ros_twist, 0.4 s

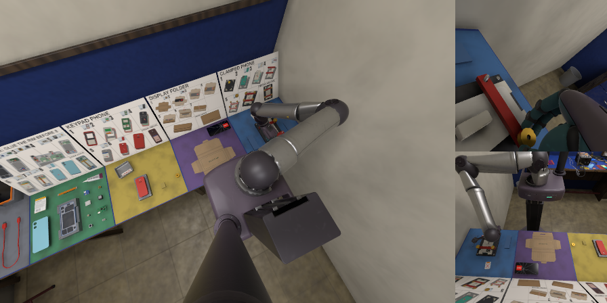R 295 -280 57, -3 -2 -100, -88 -48 4, 17, tips 14 31 124, 24 64 126, 6 63 126, -10 42 56, -22 42 51. Base. Camera -7 130 931, 33 -14 -93, -39 -92 0

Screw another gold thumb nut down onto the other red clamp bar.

twist: {linear: {x: 0.000, y: -0.002, z: 0.000}, angular: {x: -0.01, y: 0.01, z: -1.99}}
gripper: {position: 0.002}
thumb: {thumb_x: 0.000, thumb_y: 0.000, thumb_z: 0.000}
index: {index_x: 0.000, index_y: 0.000, index_z: 0.000}
middle: {middle_x: 0.000, middle_y: 0.000, middle_z: 0.000}
ring: {ring_x: 0.000, ring_y: 0.000, ring_z: 0.000}
little: {little_x: 0.000, little_y: 0.000, little_z: 0.000}
cmd_vel: {linear: {x: 0.000, y: 0.000}, angular: {z: 0.000}}
